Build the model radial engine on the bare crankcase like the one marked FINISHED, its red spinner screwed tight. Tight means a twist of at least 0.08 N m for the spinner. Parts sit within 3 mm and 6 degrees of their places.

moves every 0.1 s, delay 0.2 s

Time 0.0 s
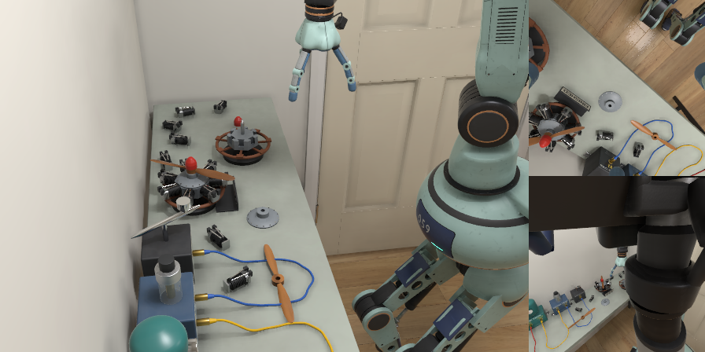C534 R531632529499600500534500406142t500418647i571541647m429541647e611546502

hold
B500499500
B500496500
B500491500
B501486500
B501482500
B501478500
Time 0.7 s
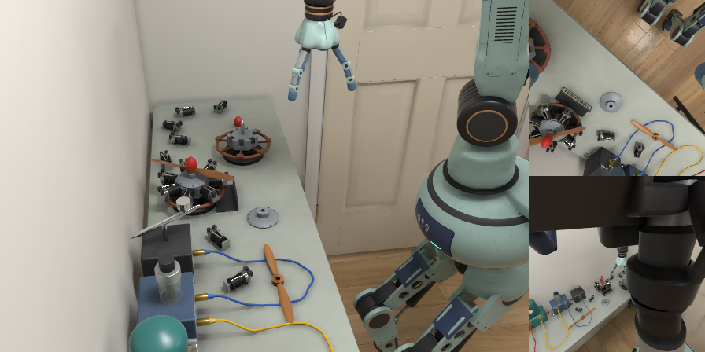C534 R530632531499600500534501406142t500418647i571541647m429541647e610546505

B501474501
B501471501
B501469500
B501467500
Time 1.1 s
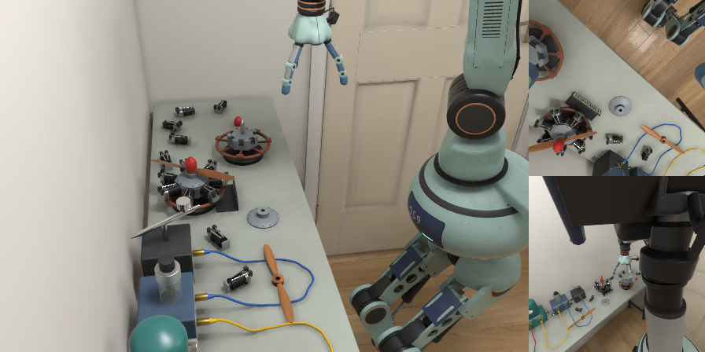C534 R526632540499600500534500406142t500418647i571541647m429541647e605546515

B501464500
B501463501
B501462501
B502462500
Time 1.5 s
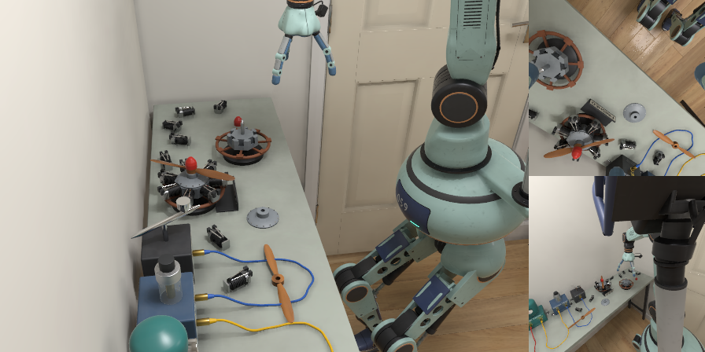C534 R521632554499600500534501406142t500418647i571541647m429541647e600546529

B502462500
B501463500
B501464501
B501466501
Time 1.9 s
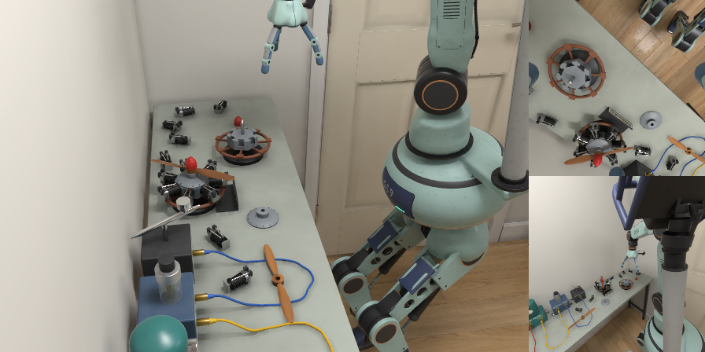C534 R514632569500600500534500406142t500418647i571541647m429541647e594546544

B501470500
B501472500
B501475500
B501479500
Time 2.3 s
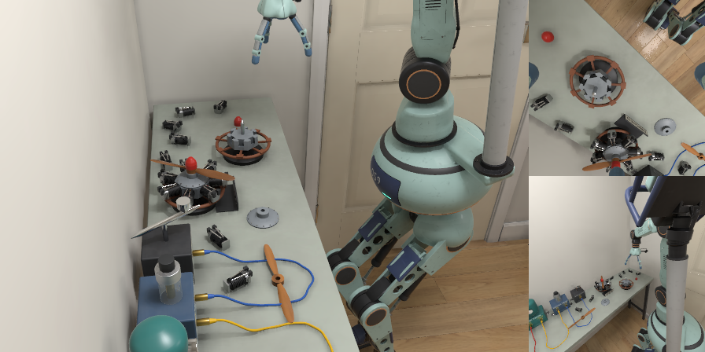C534 R509632583500600500534500406142t500418647i571541647m429541647e589546557

B501483500
B501487500
B500491500
hold
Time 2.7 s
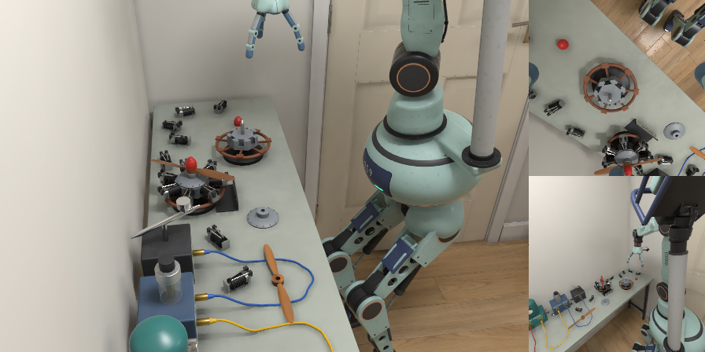C534 R506632591500600500535500406142t500418647i571541647m429541647e585546564

hold
hold
hold
hold
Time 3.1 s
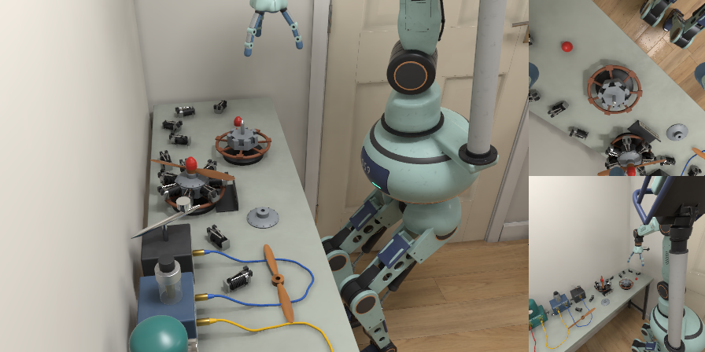C534 R506632592499600500535500406142t500418647i571541647m429541647e585546565

hold
hold
R490509506t500502500i498499500m502499500
R478518512500501500500t500512500i490494500m510494500
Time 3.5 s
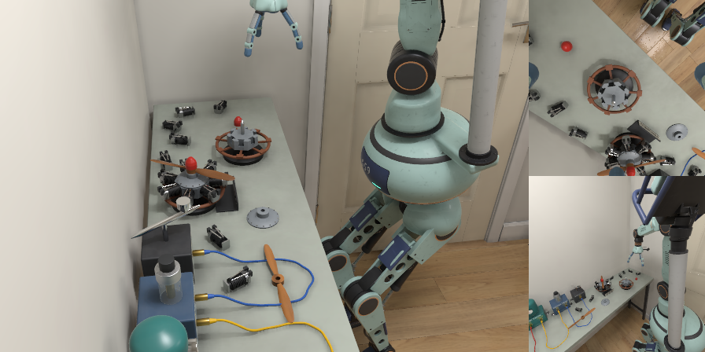C534 R505632592500600500535500406142t500418647i571541647m429541647e585546565

R469525517500503500500i490494500m510494500
R464530520500505500500t500510499i491495499m509495499
R462532521500506500500t500507499i491495499m509495499
R460533522500508501500t500505500i490495500m510495500
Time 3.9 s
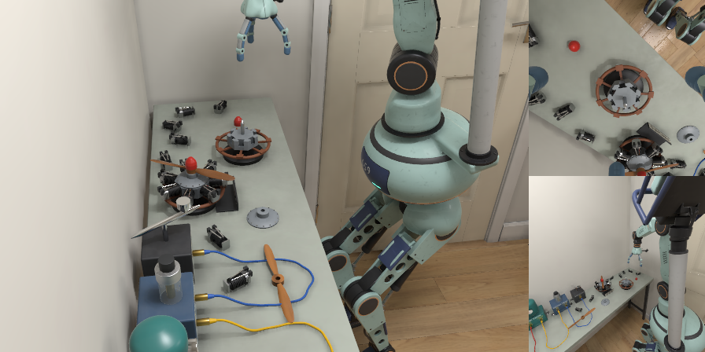C534 R496640598500600500532500405125t500429647i561535647m439535647e570549570

R460534522500509501500t500505500i489494500m511494500
R459534523501510501500t500506500i489494500m511494500
R459533522501510501500t500508500i490494500m510494500
R459534522500511501500t500509500i490494500m510494500
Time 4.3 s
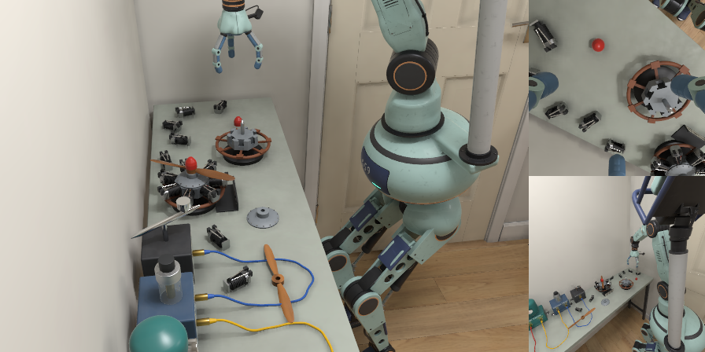C534 R479654607501600500521499402102t500437646i549529647m451529647e550558579

R460534522500511501500t500509500i490494500m510494500
R459534523500510501500t500509500i490494500m510494500
R459533522501510501500t500508500i490494500m510494500
R460533522501509501500t500512500i491495500m509495500
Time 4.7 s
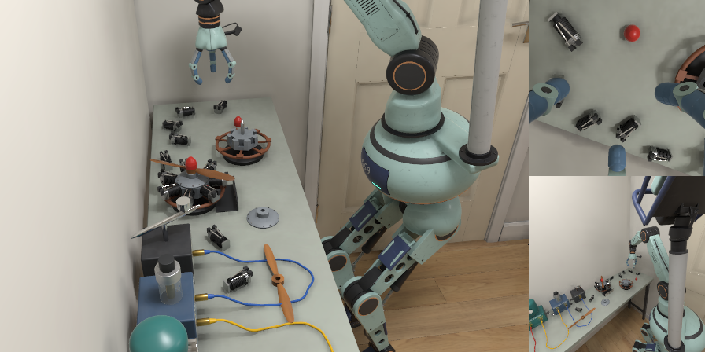C534 R461669617501600500505500400076t500448646i537521647m463521647e532573587

R463533521500508501500t500512500i496497500m504497500
R466532519500507501500t500512500i497498500m503498500
R473527515t500501500i498499500m502499500
R481522510501502502500t500504499i491495498m509495498
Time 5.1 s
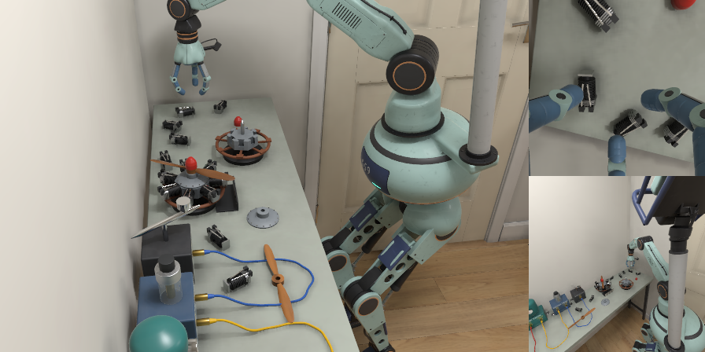C534 R445683626501600499492500400053t500462647i528516647m472516647e518594595

R490513505t500502500i498499500m502499500
R497504501500501501500t500508499i494496498m506496498
Rt500503501i504502501m496502501
hold
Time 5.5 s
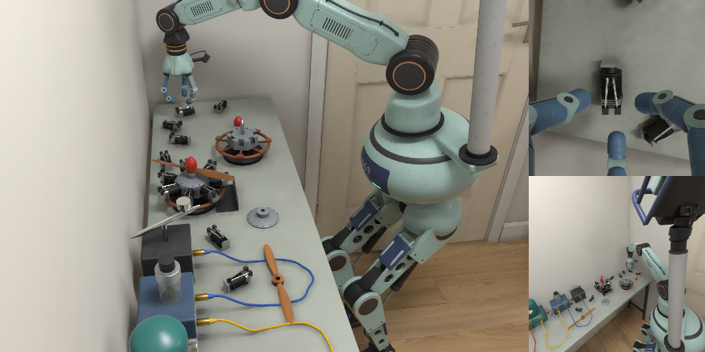C534 R438691630500600500490500401042t500467646i523513646m477513646e515602598

R499501501m496503501
R498508503500499500500
R497517504500498500500t500501500
R497523503
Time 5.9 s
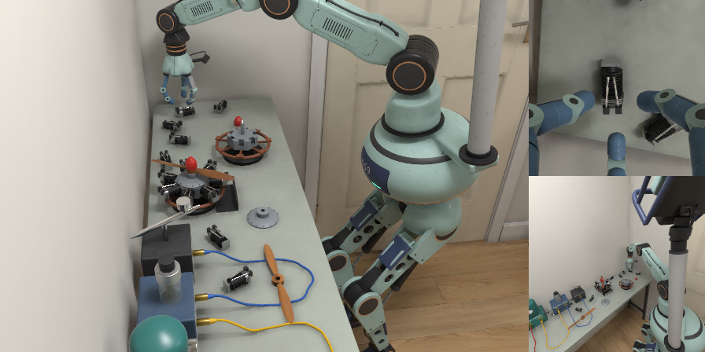C534 R438691630500600500489500401045t500469647i526515647m474515647e514604598

R498523501
R500519500
R500514500
R500507500
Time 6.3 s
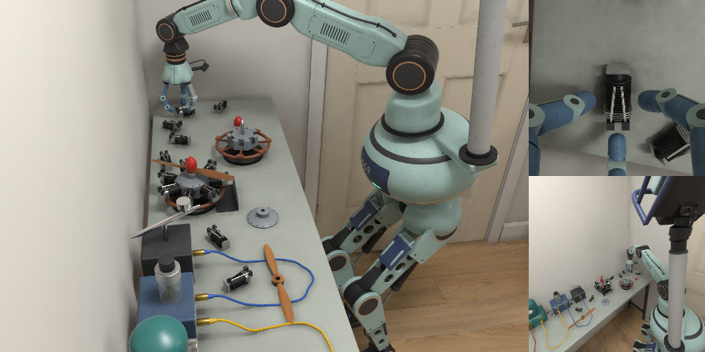C534 R437700631500600500491500400045t500470647i526515647m474515647e512609599

hold
hold
Rt500506500i495497500m505497500
Ri491495500m509495500
Rt500506500i495498500m504497500
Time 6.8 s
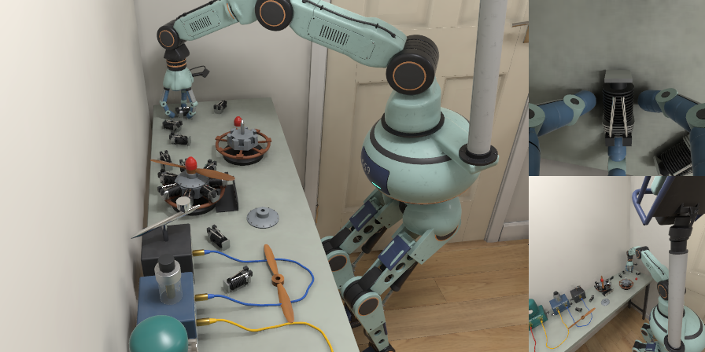C534 R437703631500600500491500400044t500470647i526515647m474515647e512610599

Rt500506500i495497500m504497500
Rt500504498i496498498m504498498
Rt500508496i489493495m510494495
Rt500512494i484490491m515492492
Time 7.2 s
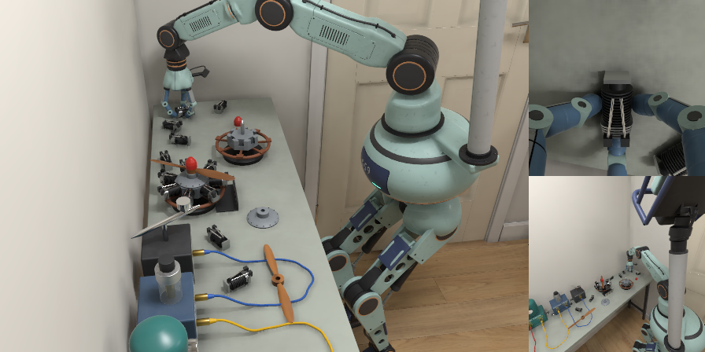C534 R437703631500600500491500400030t500478647i520512647m480511647e512610599

Rt500510496i486491493m512493495
R501498500t500508497i489493495m508496497
R503486498
R506473495500501500500
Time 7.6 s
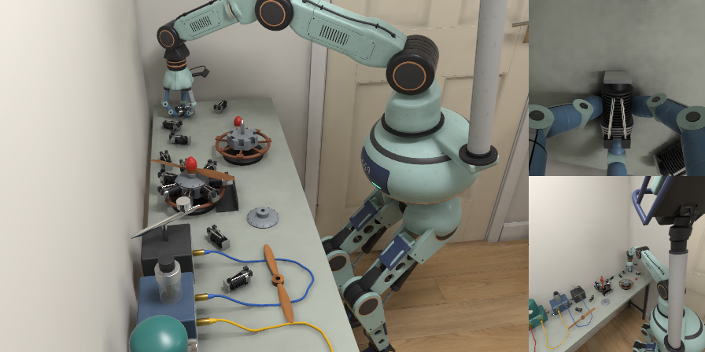C534 R437703631500600500491500400026t500479646i518511646m483510645e512610599

R512470488500509500500
R520475481500518500500
R526480476500527500500t500509496i488491494m510495495
R530484472500534499500t500511496i487490493m512494495
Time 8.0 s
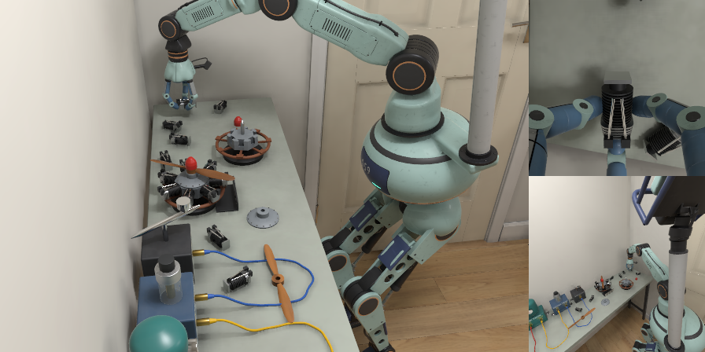C534 R441693628500600500481500402026t500479646i518511646m483510645e517596595

R532488470500539499500t500512495i485489492m513493494
R532490470500542499500
R532491471500543499500
R532493471499542499500
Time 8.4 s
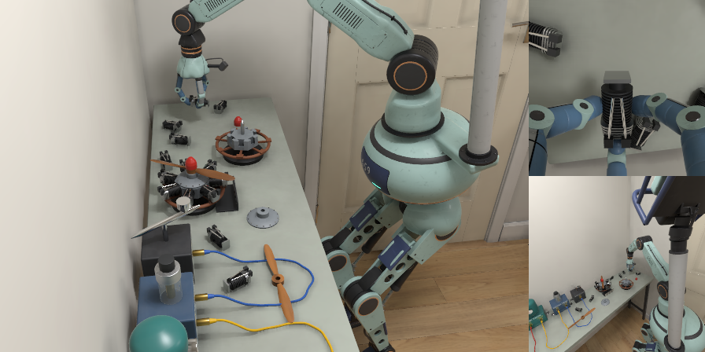C534 R454687616499600501434500425025t500479646i518511646m483509645e526579587

R532494471499541499500
R533494469500540499500
R532494471500535499500
R530496472500529499500
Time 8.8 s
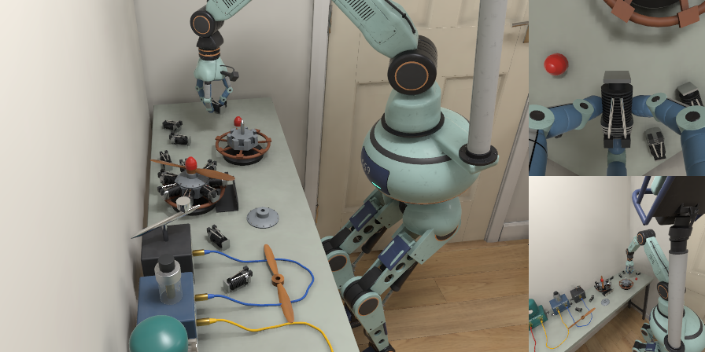C534 R468684603499600500403500477025t500479646i518511646m483509645e536568579

R524500478499519499500
R517504484499510500500
R509503492500504500500t500510496i488490493m510495495
R503501497t500508497i490492495m507497497
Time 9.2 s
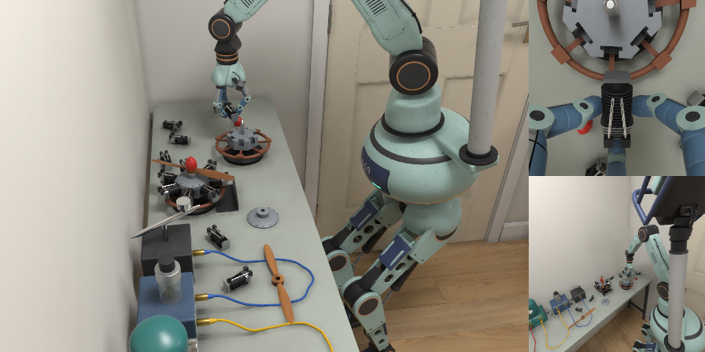C534 R480683592500600500401500514025t500479646i518511646m483509645e543562574

hold
hold
R499503501499500499500
R499506500
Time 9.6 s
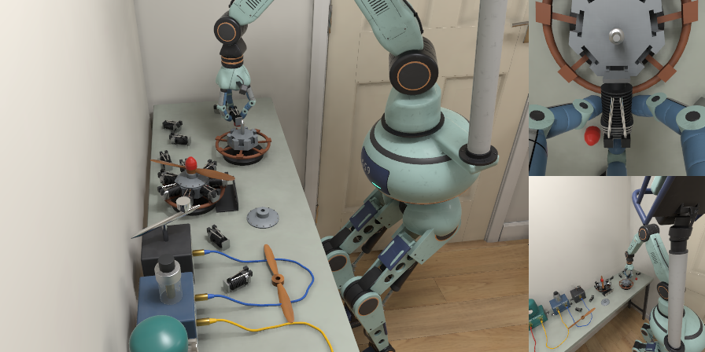C534 R481683590500600500401500516026t500478646i519511646m483510645e543562574

R499506500
R500505500
R500505500
R500505500
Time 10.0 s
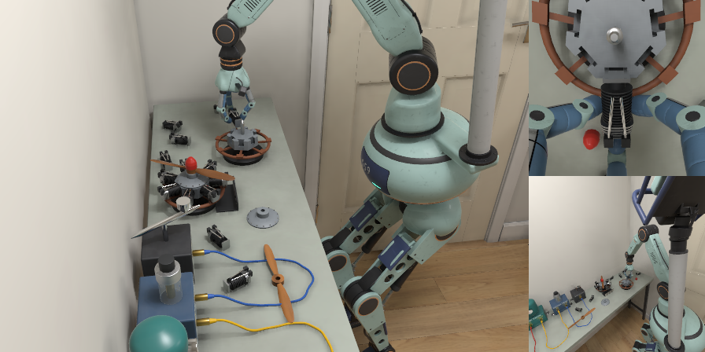C534 R481686590501600500401501516026t500478646i519511646m483510645e542563574

R500503500
hold
hold
R500506500
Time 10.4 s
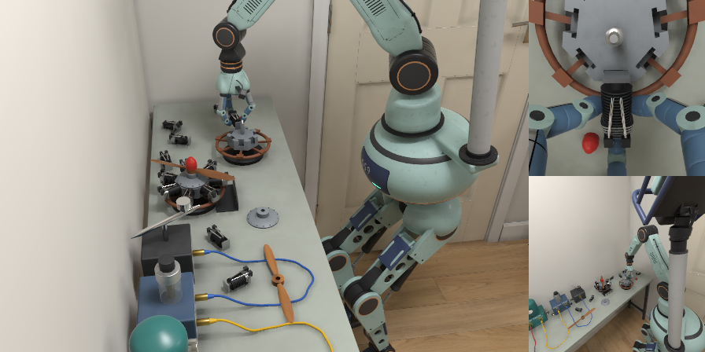C534 R481687590501600500401501516026t500478646i519511646m483510645e541564575

R501512500
R501514500
R500511500i490491494m506496497
R500506500
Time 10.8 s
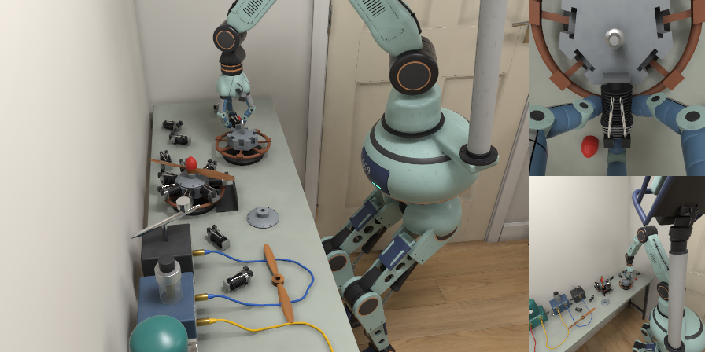C534 R481690590501600500401501516026t500478646i519511646m483510645e539566575

R500502500
hold
hold
Rt500504499i495495498m503498499
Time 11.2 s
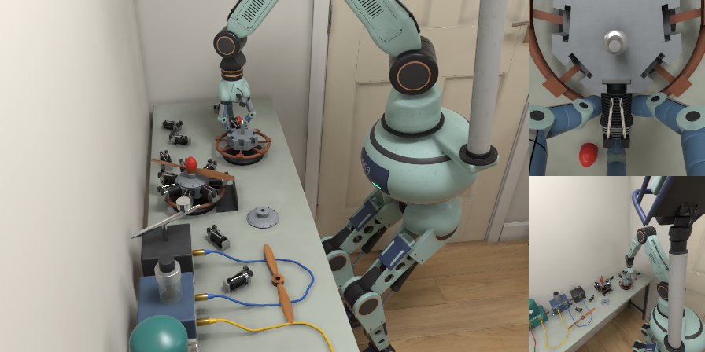C534 R481693590501600500401501516026t500478646i519511646m483509645e538566575

Rt500501500i499500500m501500500
R500499500t500498500i502501500m498501500
Rt500496500i503502500m496502500
Rt500495500i505502500m494503500
Rt500495500i505502500m495503501
Rt500497500i503502500m496503501
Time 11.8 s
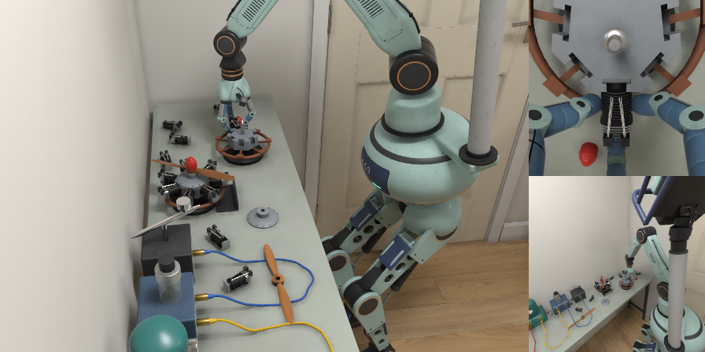C534 R481692590501600500401501516034t500474647i522513646m479511646e538566575

Rt500499500
hold
hold
R500492501
R499478502500499500500
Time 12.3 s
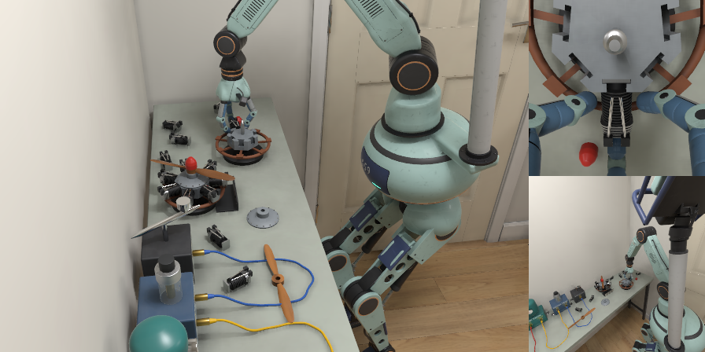C534 R481692590501600500401501516041t500471647i525514646m475514647e538566575

R495468502500495500500
R487468500500488500500
R474479499500479500500
R458494498500470500500
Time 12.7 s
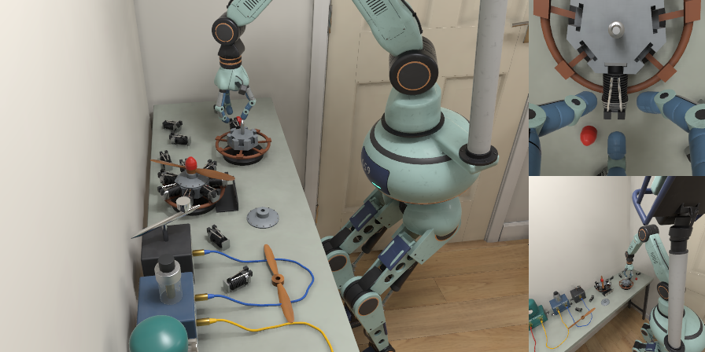C534 R479681591500600500400500507041t500471647i525515646m475514647e543563574

R448507497500463500500
R445514497500459500500
R447518497500460501500
R451519498499466501500
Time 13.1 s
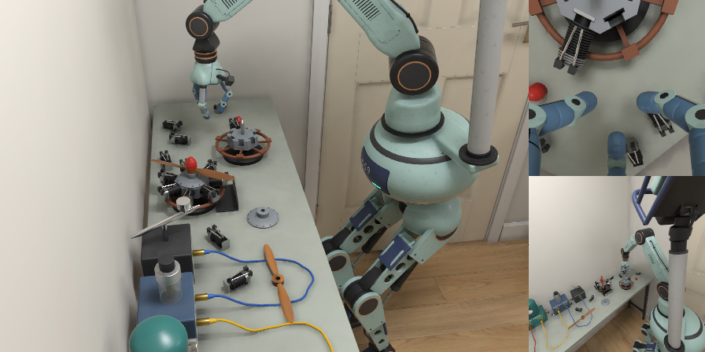C534 R458682590501600500410501456041t500471647i525515646m475514647e530573576

R460521498500475501500
R472523498500485502500
R483518499500492502500
R493509500500497501500
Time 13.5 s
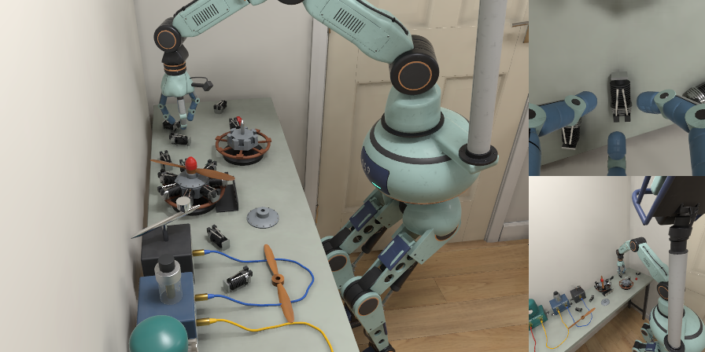C534 R441691589501600500433501425041t500471647i525515646m475514647e517589577

hold
hold
hold
R498508500t500498500i502501500m498501500
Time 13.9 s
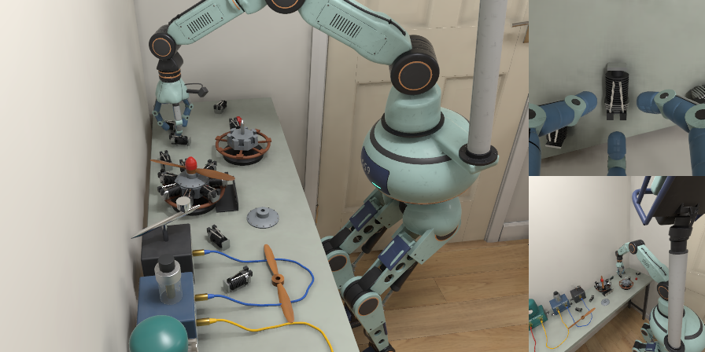C534 R439693589500600500436500424041t500471647i525515646m475514647e516592577

R497516501500501500500
R498520501t500499500
R499519500
R500515500
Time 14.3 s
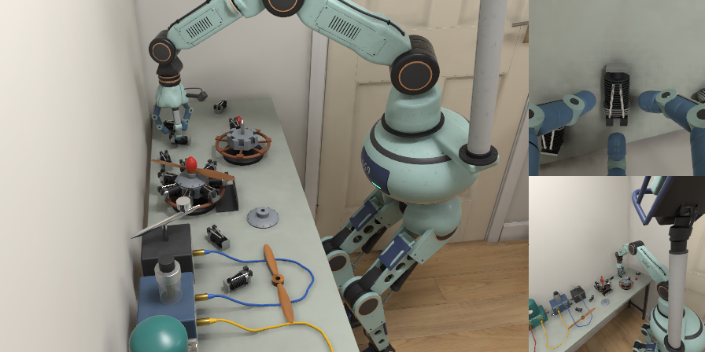C534 R438698590500600500435500424045t500469647i526515646m474515647e514595577

R500510500
R500505500
R500502500
hold
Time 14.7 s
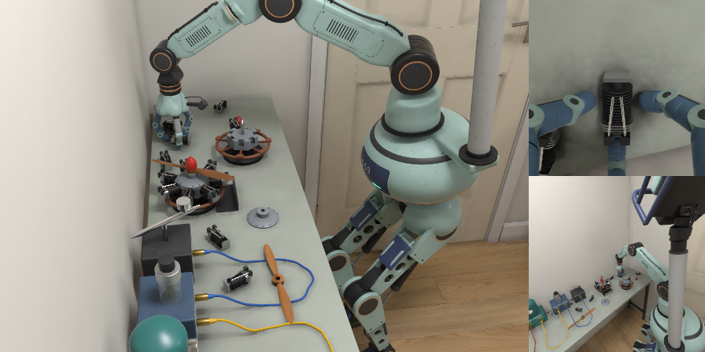C534 R438703590500600500435500424045t500470647i527516646m474515647e513598577

hold
Rt500505500i496497500m505497500
Ri491494500m509495500
Rt500505500m505497500
Rt500505500i496498500m505497500
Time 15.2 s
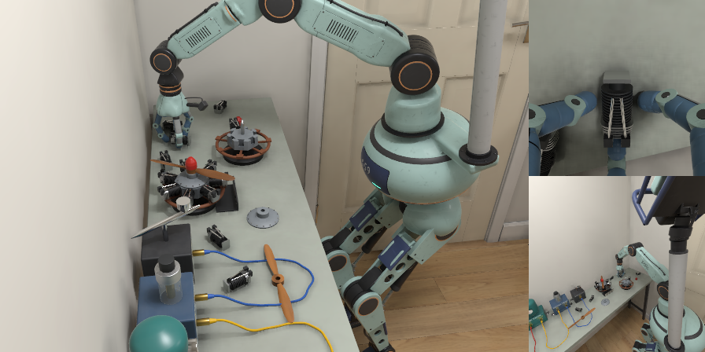C534 R438703590500600500435500424037t500473647i523513646m477513647e513598577

Rt500505500i497499500
Rt500504498i495497497m506497497
Rt500508496i488492494m512493494
Rt500511494i484490491m516491491
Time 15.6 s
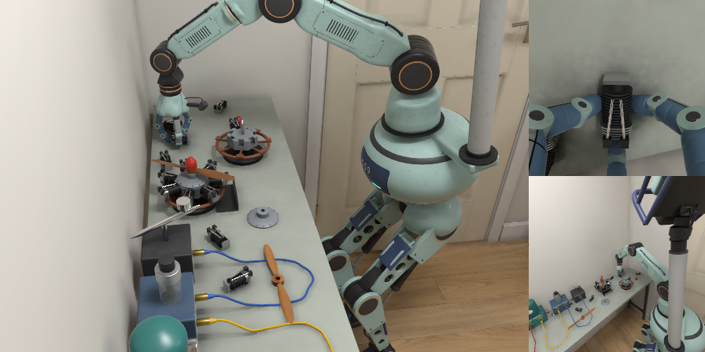C534 R438703590500600500435500424028t500477647i519511647m481511647e513598577

R500498500t500512494m513493493
R501487499i487489493m509495496
R504474497500499500500
R514467490500492500500
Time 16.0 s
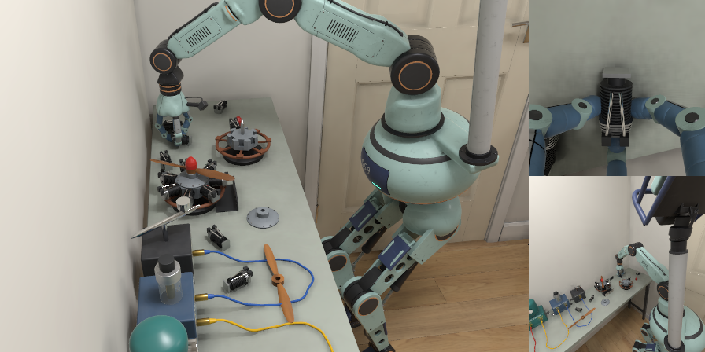C534 R438701589500600500435500424022t500478645i516511645m486508644e514596577

R525468482500485500500i488488492
R534471476500477500500
R539476472500471499500
R542482469500468499500
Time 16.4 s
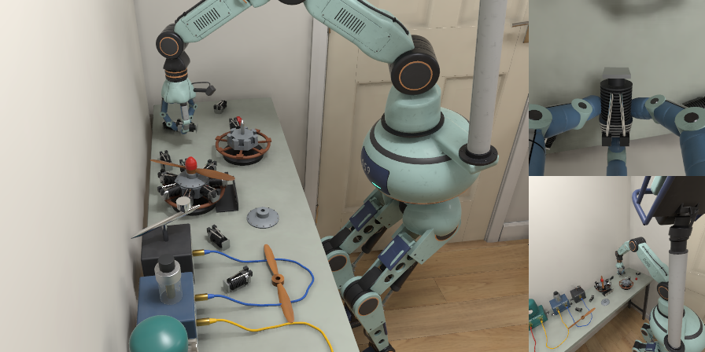C534 R448688583499600500452500412022t500478645i516511645m486508645e523581573

R543486469500469499500i488487492m509496495
R541490471500473499500
R535495474500479499500
R524505482499487499500t500512495i488487492m508497496
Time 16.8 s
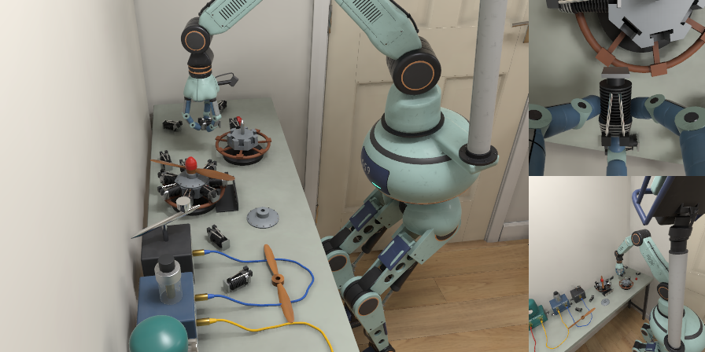C534 R466681570499600501494501400022t500477646i517510645m487508644e536568567

R514512490499494499500
R506510496
R501503499500499499500i489486492m507497497
R500500500
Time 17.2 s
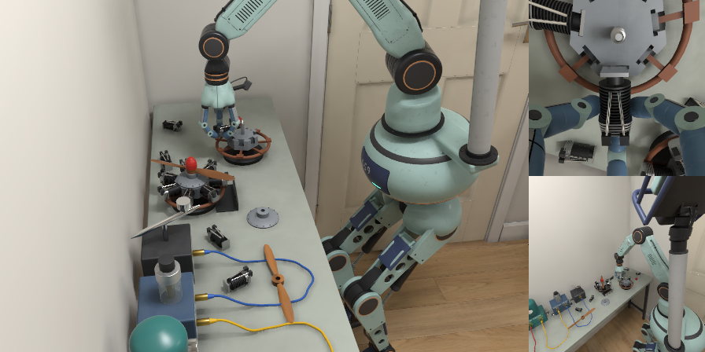C534 R473684564500600500507500400022t500477646i517510645m487508644e539565565

hold
hold
R498502498501501498500t500511496i491488494m503499499
R497505497503502497500t500509497i493490495m500500501
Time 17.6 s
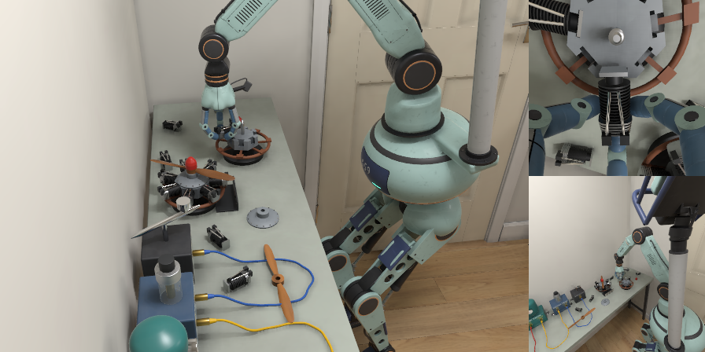C534 R473684564500600500507500400023t500477646i517509645m487508644e539566565

R497506497i491489494
R499505499501500499500t501510496
R500504500m501499499
R500504500
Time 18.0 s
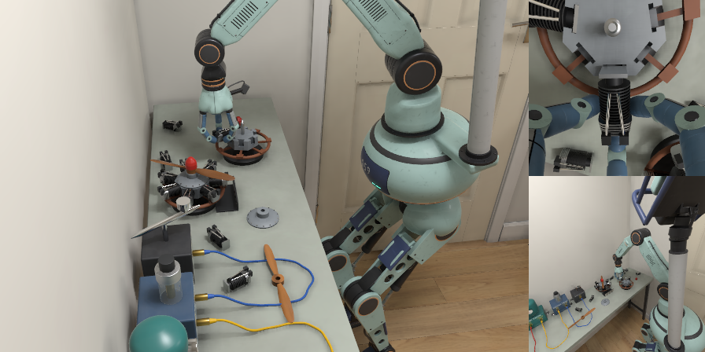C534 R472687563504600503506502400024t500477646i517509645m486508646e536568564

R500503500
hold
hold
hold
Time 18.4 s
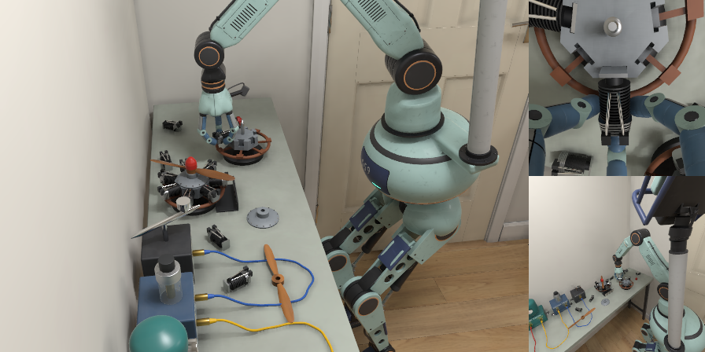C534 R472688563504600503506502400024t500477646i517509645m486508645e536569563

R500506500
R500511500
R500513500
R500511500
hold
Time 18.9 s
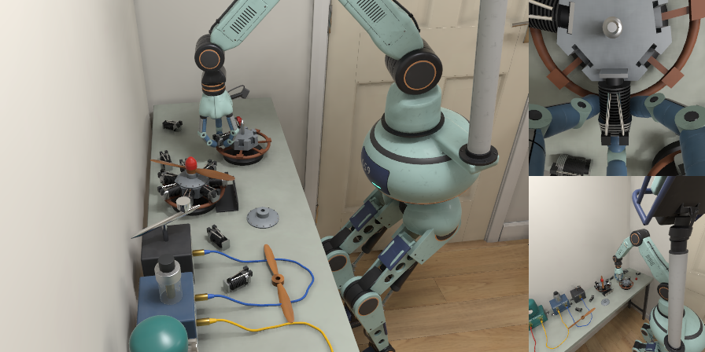C534 R472691563504600503506502400024t500477646i517510645m486508645e534570563

hold
R500500500
Rt501511496m500499500
Rt501508497i493492496m500499500
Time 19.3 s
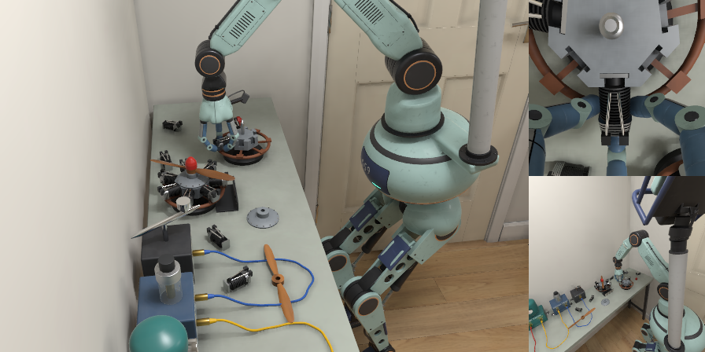C534 R472693563504600503506502400024t500477646i517510645m486508645e533571563

Rt500503499i498497499m501500500
Rt500499500i501500500m499501500
Rt500497500i503501500m497502500
Rt500495500i504502500m495503500
Rm496502500
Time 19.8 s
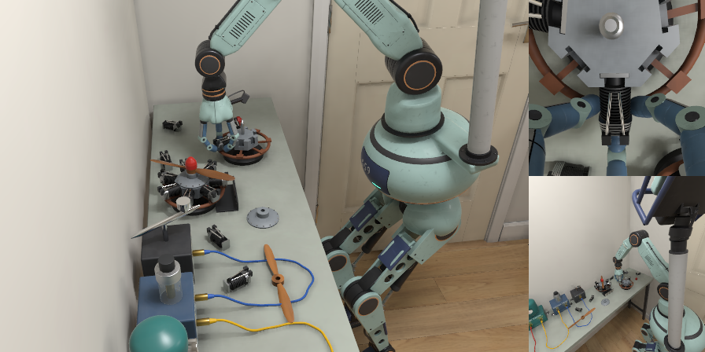C534 R472693563504600503506502400026t500475646i518511646m485509645e533571563

Rt500498500i503502500m495503500
Ri503501500m495503501
Ri503501500m495503501
R500499500i502501501
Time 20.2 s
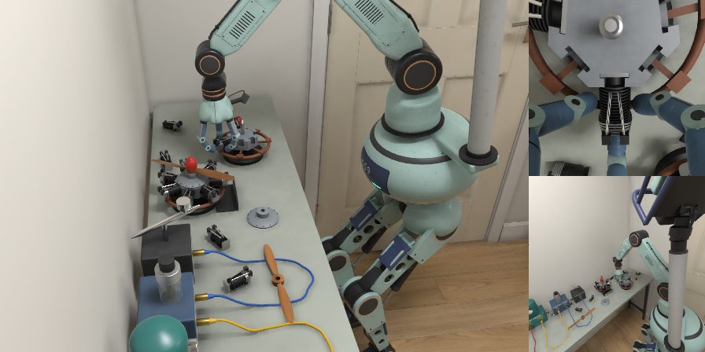C534 R472693563504600503506502400036t500471646i522513646m480512645e533571563

R500496500
R499484499500501500500
R498470498500502500500
R499459493500507500500
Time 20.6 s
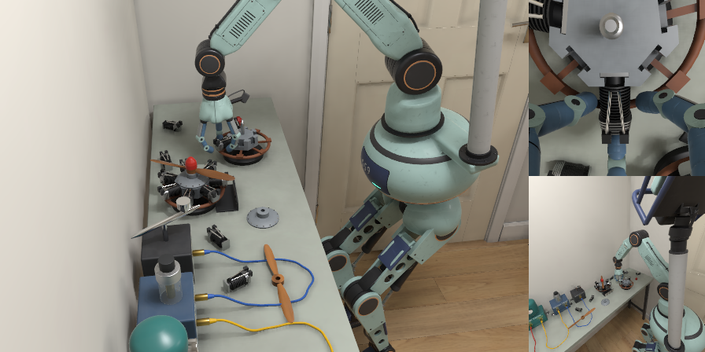C534 R472692563504600503506502400041t500471646i525514647m476514646e534570563

R502457485500513500500
R504466467500519501500
R505478451501523501500
R506488442501527501500
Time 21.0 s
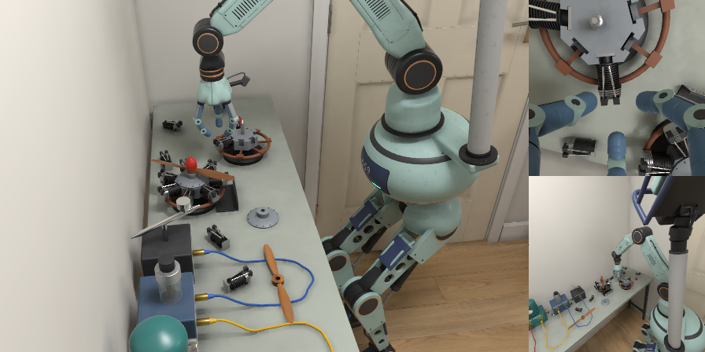C534 R472675558503600502491502400041t500471646i525514647m476514646e543563561

R506494438500530501500
R507498438499532501500
R507500438499533501500
R507501437500534501500
